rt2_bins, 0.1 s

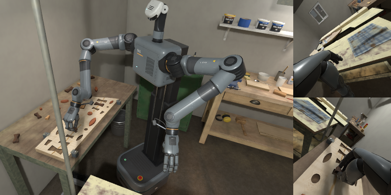R 579 -92 899, 0 0 -100, 86 51 0, 9, tips 17 33 123, 25 59 124, 6 58 124, -13 42 57. L 322 456 984, 1 0 -100, -60 -80 0, 96, tips 17 13 122, 29 -106 123, 6 -107 125, -18 -107 121. Base. Camera 832 809 1725, -57 -62 -54, -77 63 11

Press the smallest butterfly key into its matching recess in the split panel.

0 128 129 127 127 126 135 255 128 128 128 128 128 128 128 128 128 128 128 128 128 128 128 128 128 128 0 128 128 128 128 128 128 128 128 128 128 128 128 128 128 128
